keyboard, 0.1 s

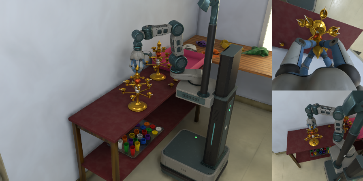R 9 946 1896, 0 100 0, -90 0 -43, 21, tips 0 -19 157, 19 0 158, 0 21 157, -21 0 157. Base. Camera 1273, 0 51 86, 100 0 0

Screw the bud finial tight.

> e12 x15
